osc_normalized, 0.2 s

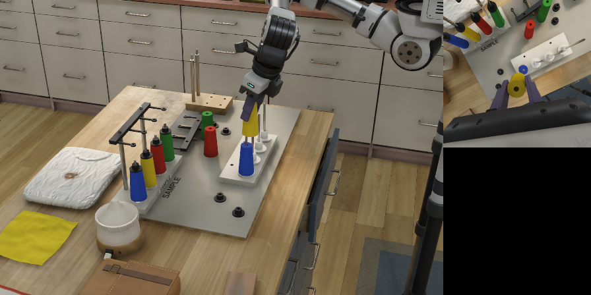R 587 303 221, 30 -7 -95, -23 -97 0, 32. Base. Camera 234 1516 897, 28 -80 -52, -95 -33 -1

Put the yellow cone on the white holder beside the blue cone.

[0.051, -0.244, -0.009, 0.000, -0.001, 0.199, 0.50, 0.000, 0.000, 0.000]
